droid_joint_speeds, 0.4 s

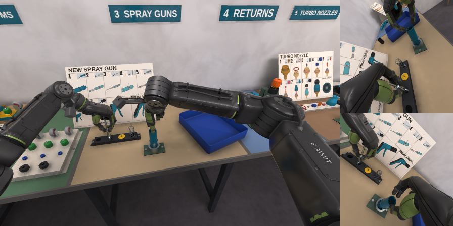R joints 91 23 -82 96 59 -86 69, 546 -36 909, -3 -1 -100, 100 5 -3, 24, tips 15 27 124, 24 67 125, 7 67 125, -10 40 66, -21 39 60. L joints 77 23 -58 48 91 -78 -53, 636 152 854, 1 1 -100, -32 95 0, 6, tips 15 -35 124, 24 -54 126, 7 -57 125, -10 -41 57, -22 -41 52. Torso joints 298. Base. Head -11 35. Camera 110 -17 1283, 80 -16 -58, -20 -98 0

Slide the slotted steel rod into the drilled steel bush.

[0.03, 0.33, 0.00, 0.36, -0.14, 0.09, 0.01, 0.84, 0.000, 0.008, -0.001, -0.002, -0.004, 0.000, 0.000, -0.006, -0.001, -0.002, 0.000, 0.000, 0.000, 0.000, 0.000, 0.11, 0.08, 0.02, 0.21, -0.05, -0.02, 0.33, 1.00, 0.000, -0.002, -0.001, 0.000, 0.000, 0.000, 0.000, 0.000, 0.000, 0.001, -0.003, -0.002, -0.001, -0.002, -0.003, 0.004, 0.000, 0.000, 0.000, 0.00, 0.00]
